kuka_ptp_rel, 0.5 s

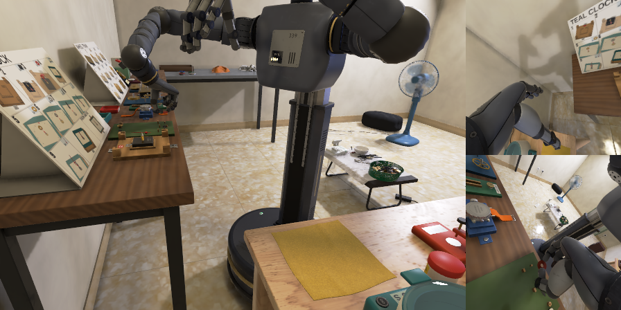R joints 101 45 -119 93 -58 97 39, 428 -276 909, 0 1 -100, -100 -4 0, 7, tips 18 31 107, 18 61 108, 6 45 62, -10 43 56, -22 41 51. L joints 86 33 -54 97 58 -103 50, 591 155 1153, 0 0 -100, -100 0 0, 96, tips 15 12 123, 21 -106 124, 4 -106 125, -13 -107 122, -28 -104 102. Torso joints 678. Base. Camera 946 544 1166, -67 -63 -40, -69 72 2

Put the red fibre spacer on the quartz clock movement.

R: PTP_REL {A1 -0.12, A2 -9.06, A3 1.65, A4 -4.27, A5 -5.36, A6 5.58, A7 -13.19}
R: GRIP(0.0)
L: PTP_REL {A1 -0.05, A2 -0.04, A3 -0.04, A4 0.08, A5 -0.07, A6 0.00, A7 0.09}
